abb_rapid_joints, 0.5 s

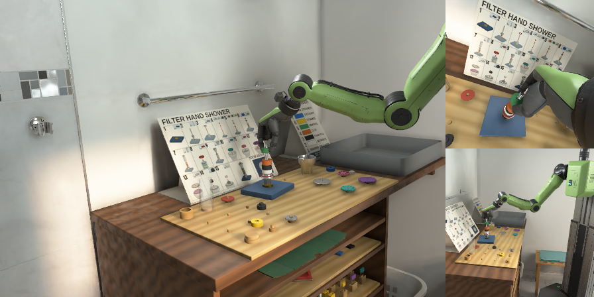R joints 26 19 85 -77 47, 623 -331 157, 15 15 -98, 70 -72 0, 16, tips 15 25 124, 15 66 125, 7 45 62, -10 43 56. Torso joints 804. Base. Camera 513 915 427, 19 -96 -21, -98 -19 -6
MoveAbsJ [25.7,18.5,85.0,-76.7,46.9], vmax, fine, tool0;
g_MoveTo 15.7;
Set_thumb [14.6,24.8,124.1];
Set_index [15.0,66.2,125.0];
Set_middle [6.8,44.9,62.3];
Set_ring [-10.2,42.8,55.8];
Set_torso [804.2];
Set_base [0.0,0.0,0.0];

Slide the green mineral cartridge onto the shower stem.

MoveAbsJ [24.4,18.0,82.1,-72.3,46.3], vmax, fine, tool0;
g_MoveTo 0.8;
Set_thumb [15.9,38.6,120.5];
Set_index [17.1,52.2,121.1];
Set_middle [6.8,44.9,62.2];
Set_ring [-10.1,42.8,55.7];
